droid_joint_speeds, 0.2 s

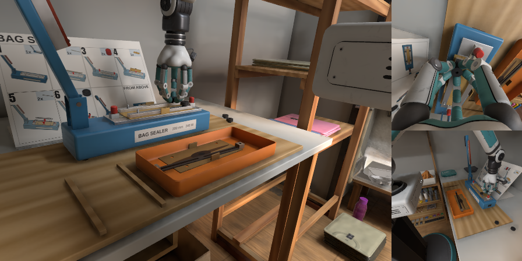R joints -8 43 93 0 43 -137, 634 85 113, 0 0 -100, -82 57 0, 22, tips 0 -18 147, 18 -6 147, 12 16 147, -11 15 147, -18 -6 147. Torso joints 785. Base. Camera 33 494 264, 72 -61 -33, -63 -78 6

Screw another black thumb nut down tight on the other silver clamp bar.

[0.00, -0.01, 0.01, -0.02, 0.00, 1.99, 0.97, 0.000, 0.030, -0.023, -0.054, 0.018, -0.038, -0.033, -0.052, -0.037, 0.036, -0.049, -0.039, 0.064, 0.023, -0.039, 0.000, 0.000, 0.000, 0.00]
